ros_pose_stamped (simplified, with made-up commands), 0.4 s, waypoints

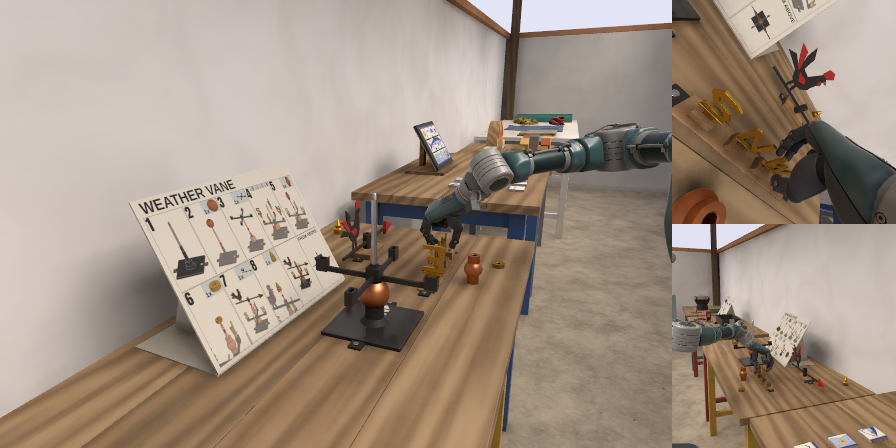R 581 -141 65, 12 -33 -94, 94 34 0, 26, tips 15 26 124, 24 67 125, 7 67 125, -10 40 66, -21 39 60. Base. Camera -1 791 429, 68 -67 -28, -71 -71 -2
pose: {position: {x: 0.5812, y: -0.1408, z: 0.0654}, orientation: {x: 0.566, y: 0.805, z: -0.102, w: 0.146}}
gripper: {position: 0.0260}
thumb: {thumb_x: 0.0145, thumb_y: 0.0263, thumb_z: 0.1244}
index: {index_x: 0.0236, index_y: 0.0672, index_z: 0.1255}
middle: {middle_x: 0.0066, middle_y: 0.0674, middle_z: 0.1249}
ring: {ring_x: -0.0098, ring_y: 0.0400, ring_z: 0.0659}
little: {little_x: -0.0215, little_y: 0.0394, little_z: 0.0595}
base: {forward: 0.0000, left: 0.0000, turn_left: 0.000}

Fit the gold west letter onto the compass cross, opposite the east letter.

pose: {position: {x: 0.5804, y: -0.1410, z: 0.0631}, orientation: {x: 0.566, y: 0.805, z: -0.102, w: 0.146}}
gripper: {position: 0.0209}
thumb: {thumb_x: 0.0145, thumb_y: 0.0313, thumb_z: 0.1244}
index: {index_x: 0.0236, index_y: 0.0622, index_z: 0.1255}
middle: {middle_x: 0.0066, middle_y: 0.0634, middle_z: 0.1249}
ring: {ring_x: -0.0098, ring_y: 0.0402, ring_z: 0.0659}
little: {little_x: -0.0209, little_y: 0.0387, little_z: 0.0589}
